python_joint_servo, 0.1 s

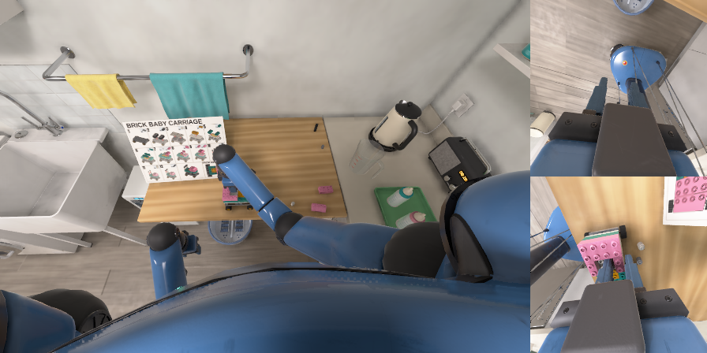R joints -33 25 81 0 -106 -49, 501 57 101, 0 0 -100, 99 -14 0, 25. L joints 6 -26 135 0 -109 -6, 265 234 91, 0 0 -100, 0 -100 0, 40. Torso joints 831. Base. Head -10 59. Camera 97 -12 833, 51 -9 -86, -17 -99 0
right.servo_j([-0.573, 0.435, 1.412, 0.003, -1.848, -0.860])
right.gripper.move(0.025)
left.servo_j([0.098, -0.457, 2.363, -0.001, -1.906, -0.097])
left.gripper.move(0.040)
torso.move(0.831)
base.move(0.000, 0.000, 0.000)
head.move(-0.173, 1.031)

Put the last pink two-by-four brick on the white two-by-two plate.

right.servo_j([-0.572, 0.436, 1.416, 0.003, -1.853, -0.860])
left.servo_j([0.098, -0.456, 2.361, -0.001, -1.905, -0.096])
base.move(0.000, 0.000, -0.001)
head.move(-0.175, 1.031)
